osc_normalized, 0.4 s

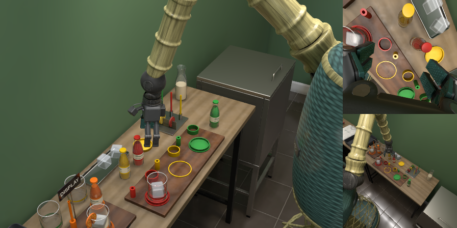R 655 -277 1018, 9 3 -100, 27 -96 0, 102. Base. Camera 463 911 1946, 8 -82 -57, -100 -9 0

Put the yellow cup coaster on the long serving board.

[0.185, -0.541, -0.023, -0.022, 0.084, -0.009, -0.82, 0.000, 0.000, 0.000]
